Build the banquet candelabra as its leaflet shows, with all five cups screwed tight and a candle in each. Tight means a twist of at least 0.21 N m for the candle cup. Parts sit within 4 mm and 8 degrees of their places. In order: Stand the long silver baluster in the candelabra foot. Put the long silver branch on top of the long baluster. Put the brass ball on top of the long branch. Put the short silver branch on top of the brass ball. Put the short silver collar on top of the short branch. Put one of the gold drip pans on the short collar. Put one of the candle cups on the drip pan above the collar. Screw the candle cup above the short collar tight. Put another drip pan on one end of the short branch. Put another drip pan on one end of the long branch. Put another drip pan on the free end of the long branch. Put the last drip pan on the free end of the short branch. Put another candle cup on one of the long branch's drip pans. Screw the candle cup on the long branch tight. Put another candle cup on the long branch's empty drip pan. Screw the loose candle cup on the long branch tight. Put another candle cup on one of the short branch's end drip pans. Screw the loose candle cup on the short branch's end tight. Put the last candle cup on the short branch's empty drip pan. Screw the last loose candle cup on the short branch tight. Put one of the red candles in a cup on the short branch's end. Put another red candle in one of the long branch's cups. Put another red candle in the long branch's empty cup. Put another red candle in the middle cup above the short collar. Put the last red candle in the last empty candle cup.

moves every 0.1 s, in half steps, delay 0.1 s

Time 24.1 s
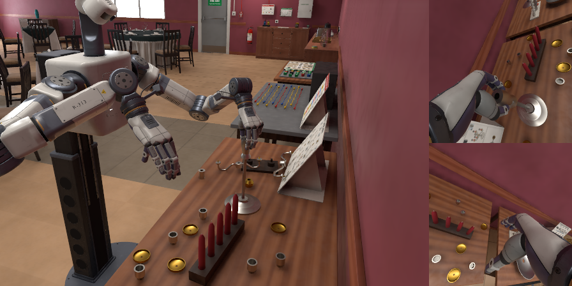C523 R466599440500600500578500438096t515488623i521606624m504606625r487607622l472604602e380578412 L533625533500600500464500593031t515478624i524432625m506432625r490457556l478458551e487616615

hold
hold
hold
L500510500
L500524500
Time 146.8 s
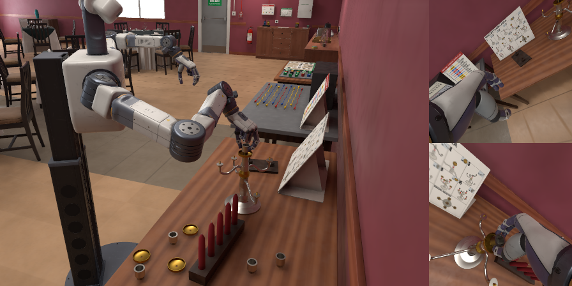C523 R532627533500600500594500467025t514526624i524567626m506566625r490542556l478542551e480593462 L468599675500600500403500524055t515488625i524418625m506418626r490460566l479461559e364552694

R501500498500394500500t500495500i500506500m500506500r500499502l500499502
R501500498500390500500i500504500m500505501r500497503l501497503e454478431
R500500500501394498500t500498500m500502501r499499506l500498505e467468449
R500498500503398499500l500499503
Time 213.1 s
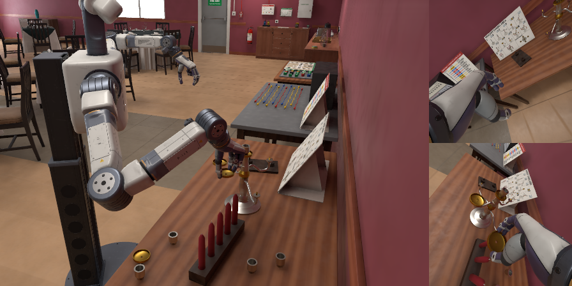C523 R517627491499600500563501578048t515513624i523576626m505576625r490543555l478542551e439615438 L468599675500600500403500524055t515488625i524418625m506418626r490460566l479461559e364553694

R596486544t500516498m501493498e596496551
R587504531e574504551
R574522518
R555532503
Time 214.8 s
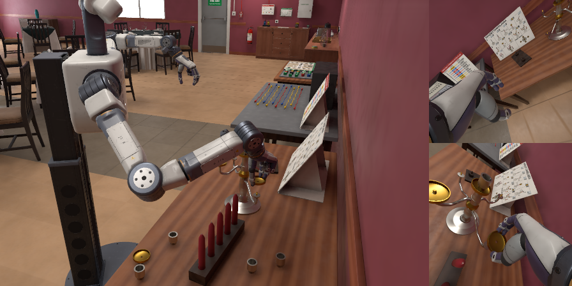C523 R541644497500600500563500578048t515513624i524576626m506576625r490543555l478542551e454621452 L468599675500600500403500524055t515488625i524418625m506418626r490460566l479461559e364553694

R500532500
R500524500
R500516500
R500512500
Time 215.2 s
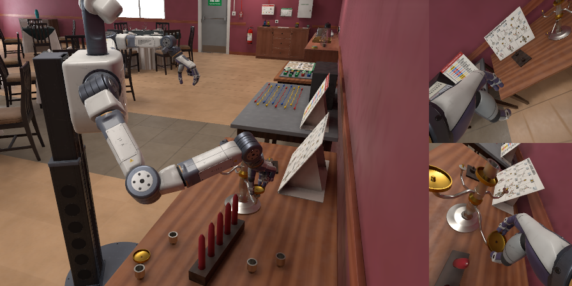C523 R540651497500600500563500578048t515513624i524576626m506576625r490543555l478542551e453623452 L468599675500600500403500524055t515488625i524418625m506418626r490460566l479461559e364553694

hold
hold
hold
R500504500
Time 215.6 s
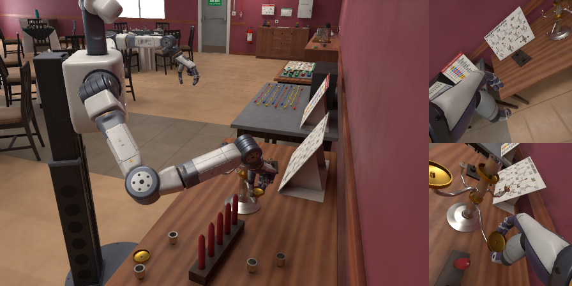C523 R540652497500600500563500578048t515513624i524576626m506576625r490543555l478542551e452623452 L468599675500600500403500524055t515488625i524418625m506418626r490460566l479461559e364553694

R500508500
R500510500t502516498
R500508500t501512499i500494499m500494499
Rt500504500i500498500m500498500
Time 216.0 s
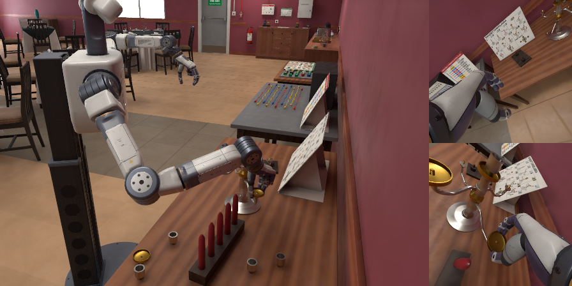C523 R540654497500600500563500578048t515513624i524576626m506576625r490543555l478542551e452623453 L468599675500600500403500524055t515488625i524418625m506418626r490460566l479461559e364553694

Rt500499500i500501500m500501500
Rt500497500i499503500m500503500
Rt500495500i499505500m500505500
Rt500488500i500515500m500515500r500498504l500498503
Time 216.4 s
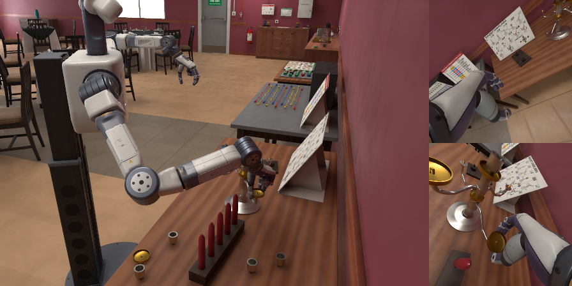C523 R540654497500600500563500578055t515510624i523579626m506579626r490543555l478542551e452623453 L468599675500600500403500524055t515488625i524418625m506418626r490460566l479461559e364553694

Rt500492500i500512500m500512500r500499503l500499503
Rt500496500r500498507l501498506
R500498500r500499503l501499503
R500484500r500500502l501498504
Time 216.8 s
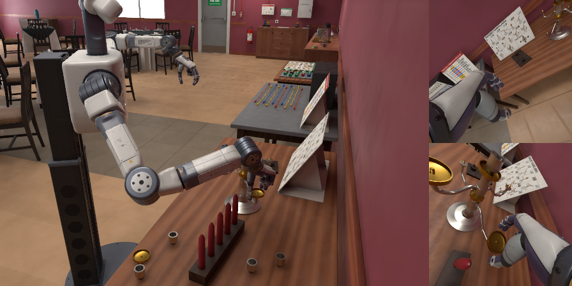C523 R540654497500600500563500578074t515502624i523591626m506591626r490541562l478540556e452623453 L468599675500600500403500524055t515488625i524418625m506418626r490460566l479461559e364553694

R498468499r500500502l501499503
R491454496
R478448490r500500502
R453452481r500500502l500500501
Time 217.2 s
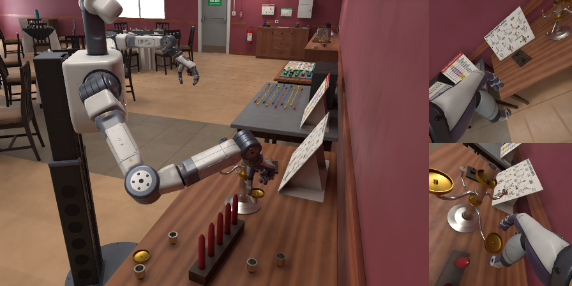C523 R538645496500600500563500578074t515502624i523591626m506591626r490541564l479539559e452621450 L468599675500600500403500524055t515488625i524418625m506418626r490460566l479461559e364553694

R427464469
R407482460
R397496456t500495500i500505500m500505500r500499501e402486445
R393508455e391492454
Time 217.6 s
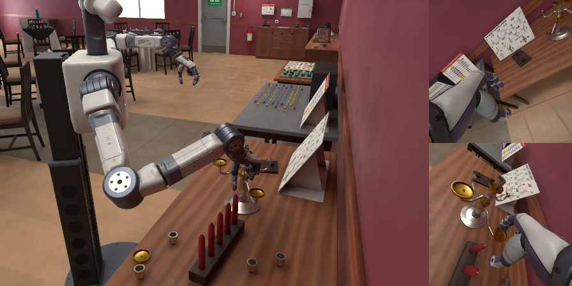C523 R521640488501600500563499578076t515501625i523592626m506592626r490541565l479539559e436617438 L468599675500600500403500524055t515488625i524418625m506418626r490460566l479461559e364553694

R393516455e386500470
R394524456e382512486
R396528455e380520504
R396532455e380524519
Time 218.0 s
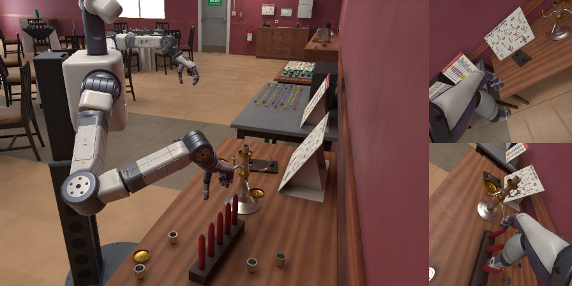C523 R499644479501600500563499578084t515497624i523596626m506596626r490540566l479539559e411619435 L468599675500600500403500524055t515488625i524418625m506418626r490460566l479461559e364553694

R396538455
R397542456
R400546455
R400550455
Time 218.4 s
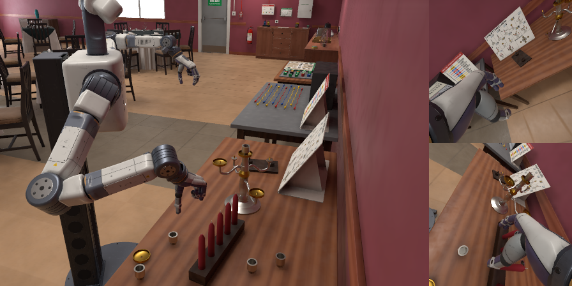C523 R477652470501600500563499578084t515497624i523596626m506596626r490540566l479539559e386623442 L468599675500600500403500524055t515488625i524418625m506418626r490460566l479461559e364553694

R401554458
R407558460
R410564462
R418572465
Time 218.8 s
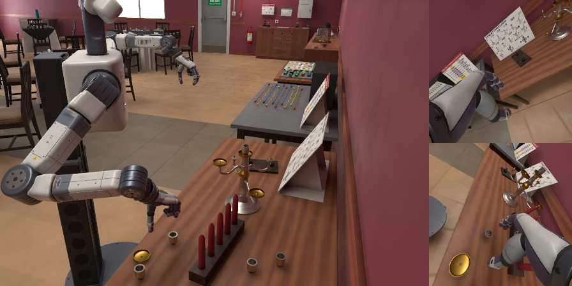C523 R457665461501600500563499578084t515497624i523596626m506596626r490540566l479539559e365622454 L468599675500600500403500524055t515488625i524418625m506418626r490460566l479461559e364553694

R427576469499500502500
R448574477
R468568486
R484554494
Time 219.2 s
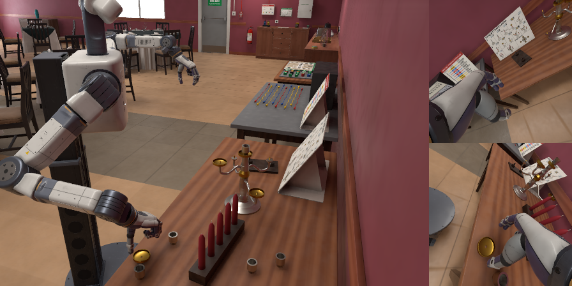C523 R446680456500600500563500578084t515497624i523596626m506596626r490540566l479539559e358621461 L468599675500600500403500524055t515488625i524418625m506418626r490460566l479461559e364553694

R494540498
R500520500
hold
hold
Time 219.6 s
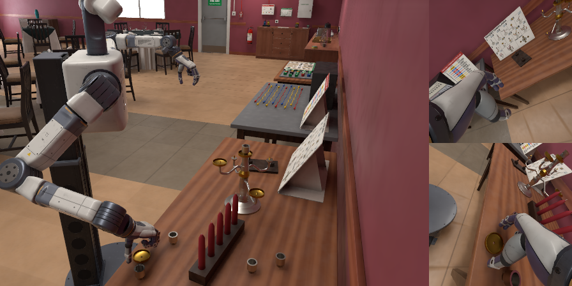C523 R445685456500600500563500578084t515497624i523596626m506596626r490540566l479539559e358623463 L468599675500600500403500524055t515488625i524418625m506418626r490460566l479461559e364553694

R500500500
hold
R501504498
R501510498
R501516498
R500516500
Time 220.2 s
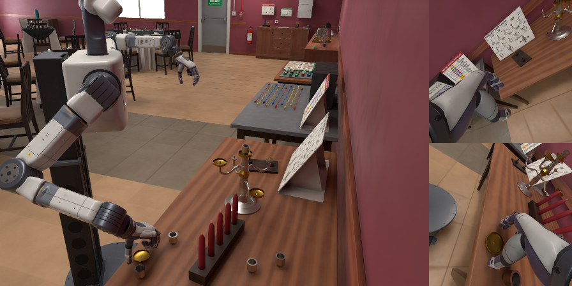C523 R445687456500600500563500578084t515497624i523596626m506596626r490540566l479539559e359623463 L468599675500600500403500524055t515488625i524418625m506418626r490460566l479461559e364553694

R500512500
hold
hold
Rt500505500i500497500m500495500
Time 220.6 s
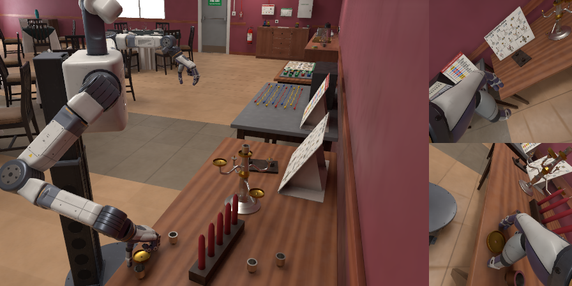C523 R445689456500600500563500578084t515497624i523596626m506596626r490540566l479539559e359624463 L468599675500600500403500524055t515488625i524418625m506418626r490460566l479461559e364553694

hold
Ri500497500
R500502500t500504500i500497500m500495500
Rt500504500i500497500m500495500
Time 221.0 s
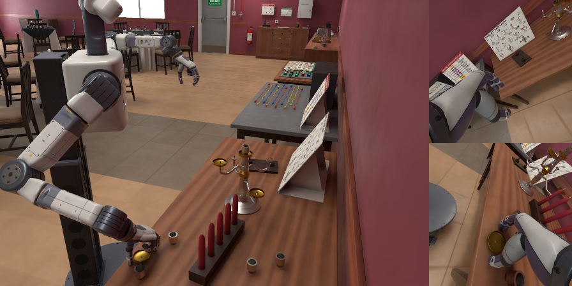C523 R445689456500600500563500578075t515502625i523592626m506591626r490540566l479539559e359624463 L468599675500600500403500524055t515488625i524418625m506418626r490460566l479461559e364553694

Rt500504500i500497500m500495500
Rt500504500i500497500m500495500
Rt500504500i500497500m500495500
Rt500504500i500497500m500495500
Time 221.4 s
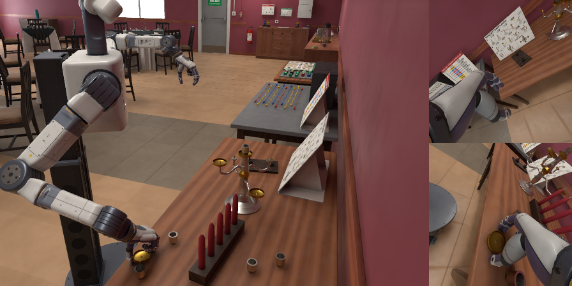C523 R445689456500600500563500578065t515507625i523589626m506585626r490540566l479539559e359624463 L468599675500600500403500524055t515488625i524418625m506418626r490460566l479461559e364553694

Rt500504500i500497500m500495500
Rt500504500i500497500m500495500
Rt500504500i500496500m500495500
Rt500504500m500494500
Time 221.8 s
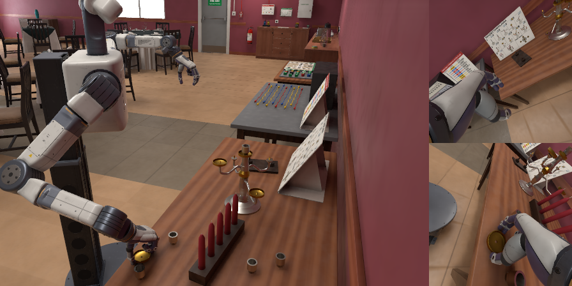C523 R445689456500600500563500578056t515511625i523585626m506579626r490540566l479539559e359624463 L468599675500600500403500524055t515488625i524418625m506418626r490460566l479461559e364553694

Rt500499500i500496500m500499500
Ri500496500
Ri500496500
Ri500495500
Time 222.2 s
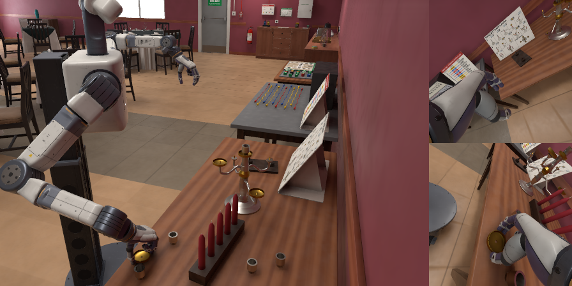C523 R445689456500600500563500578053t515511625i523580626m506578626r490540566l479539559e359624463 L468599675500600500403500524055t515488625i524418625m506418626r490460566l479461559e364553694

Ri500495500
Rt500501500i500499500m500499500
Rt501507499i500498499m500496499r500500499
Rt501513499i500496499m500494498r500500497l501500498
Rt501516498i500493499m500493498
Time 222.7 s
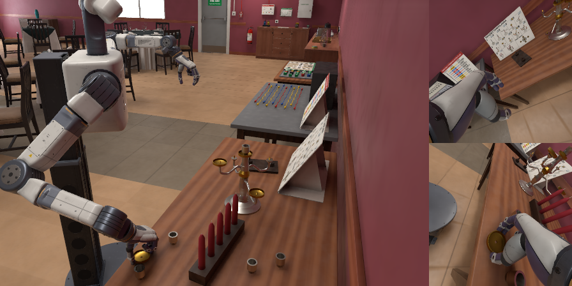C523 R445689456500600500563500578050t515512624i524578625m506576625r490540565l479539559e359624463 L468599675500600500403500524055t515488625i524418625m506418626r490460566l479461559e364553694

R500494500r500500497l501501497
R499484502t501515499i499491499m500492499r500500497
R499476502l501500497
R500474500r500500497l500500498
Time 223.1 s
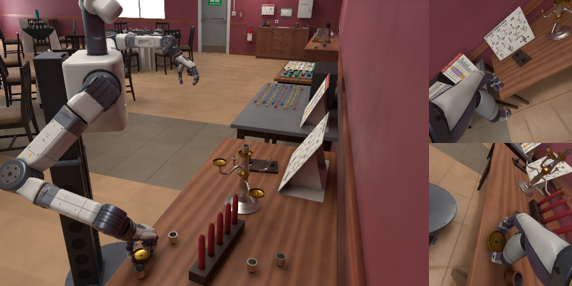C523 R445686456500600500563500578049t515512624i524577625m507575625r490540561l479539556e358623463 L468599675500600500403500524055t515488625i524418625m506418626r490460566l479461559e364553694

R501478498t501516498l500500498
Rr500501497l500500498
hold
Rr500501498l500501498
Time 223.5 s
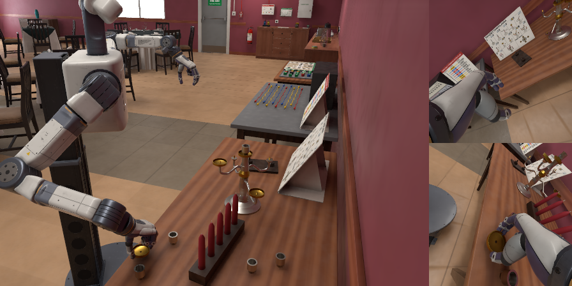C523 R445683456500600500563500578049t515512625i524577625m507575626r490541558l479540553e358622462 L468599675500600500403500524055t515488625i524418625m506418626r490460566l479461559e364553694

hold
R500496500
R501482503r500501499l500501499
R502466504
R508446513e499500502
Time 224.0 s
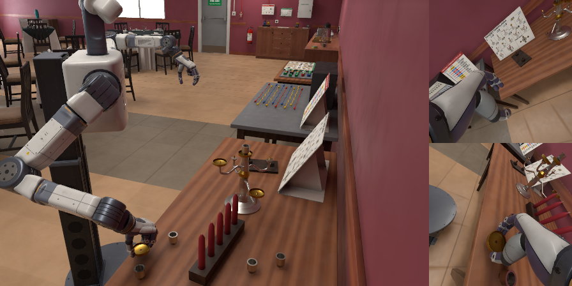C523 R445680456500600500563500578049t515512625i524577625m507575626r490542556l478541551e357621461 L468599675500600500403500524055t515488625i524418625m506418626r490460566l479461559e364553694

R516430523r499502499l500501500e507516512
R526418537e514518504
R536416550
R545418563
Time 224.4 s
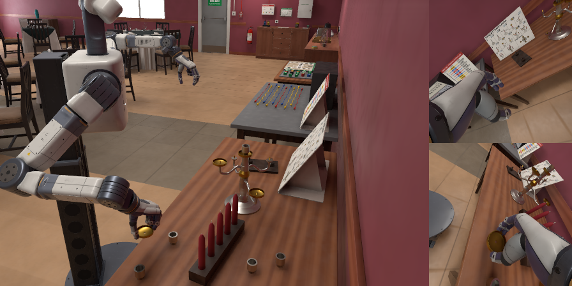C523 R450664464500600500563500578049t515512624i524577625m507575626r490543556l478542551e360623461 L468599675500600500403500524055t515488625i524418625m506418626r490460566l479461559e364553694

R550424569
R554432574
R556438578
R558442582
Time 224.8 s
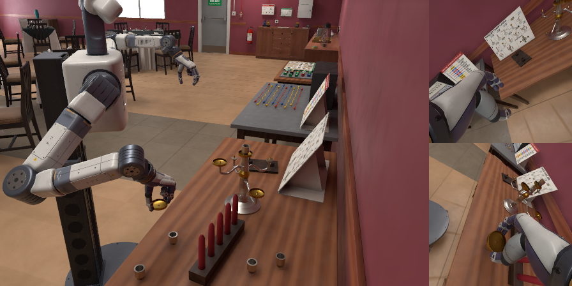C523 R461649479500600499563501578049t515512624i524577625m507575626r489543556l478542551e372626452 L468599675500600500403500524055t515488625i524418625m506418626r490460566l479461559e364553694

R559446585
R561450586e622510456
R562454587e635504462
R564456588e645494469
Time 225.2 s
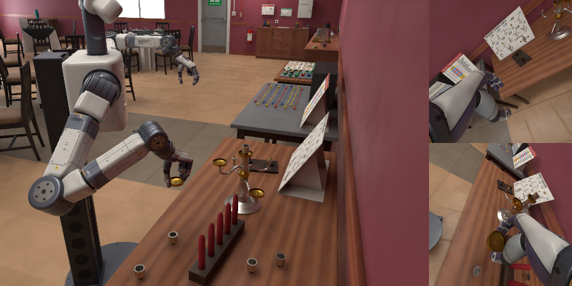C523 R474638497500600499563501578049t515512624i524577625m507575626r489543556l478542551e398627442 L468599675500600500403500524055t515488625i524418625m506418626r490460566l479461559e364553694

R562460587e650486480
R563462590e653486498
R565466591e650482516
R565468594
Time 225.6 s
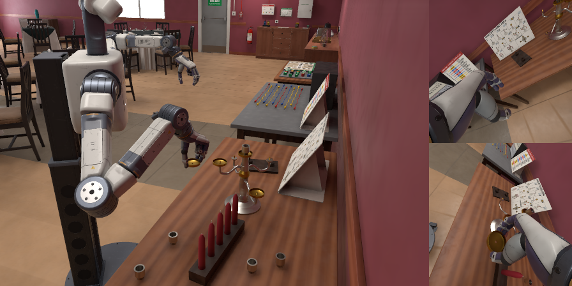C523 R487630516500600499563501578049t515512624i524577625m507575626r489543556l478542551e430623441 L468599675500600500403500524055t515488625i524418625m506418626r490460566l479461559e364553694

R565472594
R566474596
R566478596
R567482595
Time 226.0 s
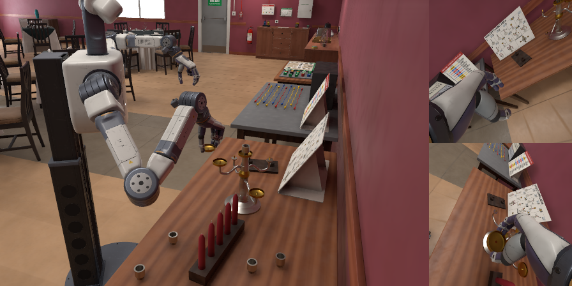C523 R501625535500600499563501578049t515512624i524577625m507575626r489543556l478542551e456625458 L468599675500600500403500524055t515488625i524418625m506418626r490460566l479461559e364553694

R567486595
R568492596
R565500594
R563510592
